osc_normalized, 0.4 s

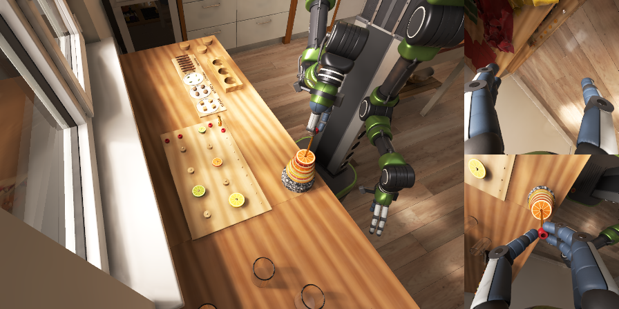R 489 227 1109, -3 6 -100, -93 -38 0, 9, tips 0 -14 146, 12 10 147, -12 14 147. L 289 478 717, 31 34 -89, -76 -47 -45, 126, tips 0 75 145, 12 -74 147, -12 -74 147. Base. Camera 959 524 1640, -33 -52 -79, -84 54 0

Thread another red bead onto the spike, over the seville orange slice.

[0.002, -0.005, -0.264, 0.211, 0.079, 0.000, 1.00, 0.000, -0.009, 0.006, 0.000, 0.000, 0.000, 0.000, 0.000, 0.000, 0.000, 0.000, 0.000, 0.000, 0.000, 0.000, -1.00, 0.000, 0.000, 0.000, 0.000, 0.000, 0.000, 0.000, 0.000, 0.000, 0.000, 0.000, 0.000]
